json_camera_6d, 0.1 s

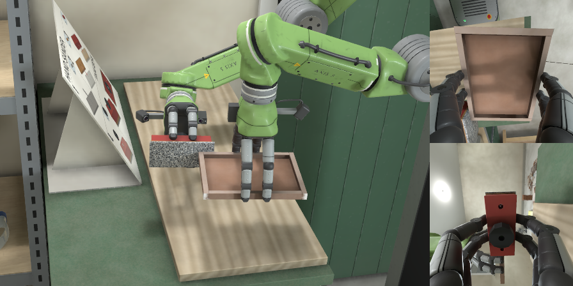R -62 9 1358, 7 52 -85, -6 85 52, 39, tips 18 -27 146, 18 28 146, -18 28 146, -18 -27 145. L 64 50 1286, -6 86 51, 8 52 -85, 126, tips 19 74 146, 18 -71 147, -18 -70 147, -18 74 146. Base. Camera 870, 6 -85 -52
{"right": {"position": [-0.062, 0.009, 1.358], "rotation": [-0.996, -0.020, -0.090, -0.064, 0.853, 0.518], "gripper": 0.039, "thumb": [0.018, -0.027, 0.146], "index": [0.018, 0.028, 0.146], "middle": [-0.018, 0.028, 0.146], "ring": [-0.018, -0.027, 0.145]}, "left": {"position": [0.064, 0.050, 1.286], "rotation": [0.995, 0.009, 0.104, 0.085, 0.516, -0.852], "gripper": 0.126, "thumb": [0.019, 0.074, 0.146], "index": [0.018, -0.071, 0.147], "middle": [-0.018, -0.070, 0.147], "ring": [-0.018, 0.074, 0.146]}, "base": [0.000, 0.000, 0.000]}

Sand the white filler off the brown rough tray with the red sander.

{"right": {"position": [-0.076, 0.009, 1.354], "rotation": [-0.996, -0.024, -0.085, -0.065, 0.851, 0.521], "gripper": 0.024, "thumb": [0.018, 0.007, 0.130], "index": [0.018, -0.020, 0.120], "middle": [-0.018, -0.021, 0.119], "ring": [-0.018, 0.019, 0.120]}, "left": {"position": [0.061, 0.050, 1.289], "rotation": [0.996, 0.015, 0.086, 0.065, 0.520, -0.852], "gripper": 0.114, "thumb": [0.018, 0.035, 0.151], "index": [0.018, -0.007, 0.145], "middle": [-0.018, -0.008, 0.145], "ring": [-0.018, -0.002, 0.141]}, "base": [0.000, 0.000, 0.000]}
